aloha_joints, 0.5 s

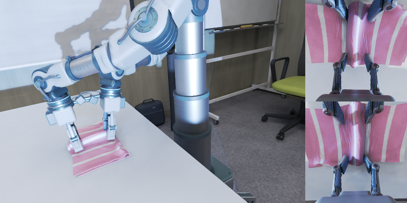R joints -3 -11 -29 87 -17 -78 30, 350 7 16, 22 0 -98, 1 -100 0, 49. L joints 36 -3 -52 50 30 -81 -140, 455 9 16, -10 0 -100, -1 100 0, 48. Torso joints 491. Base. Camera 435 599 334, -37 -86 -36, -90 43 -10
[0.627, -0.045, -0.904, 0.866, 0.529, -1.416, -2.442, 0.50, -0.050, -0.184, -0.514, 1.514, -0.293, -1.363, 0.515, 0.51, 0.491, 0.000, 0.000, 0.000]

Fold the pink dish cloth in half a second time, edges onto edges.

[0.623, -0.045, -0.902, 0.859, 0.534, -1.405, -2.448, 0.28, -0.053, -0.182, -0.512, 1.510, -0.290, -1.356, 0.517, 0.30, 0.491, 0.000, 0.000, 0.000]
